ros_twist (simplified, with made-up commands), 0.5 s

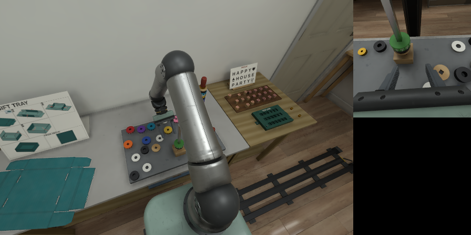R 433 21 107, -70 -6 -72, -8 100 0, 59. Base. Head -19 52. Camera 3 125 818, 58 -20 -79, -33 -94 0

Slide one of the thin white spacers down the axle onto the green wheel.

twist: {linear: {x: 0.082, y: 0.091, z: -0.061}, angular: {x: -0.01, y: -0.01, z: -0.02}}
gripper: {position: 0.059}
cmd_vel: {linear: {x: 0.000, y: 0.000}, angular: {z: 0.000}}
head: {pan: 0.00, tilt: 0.00}
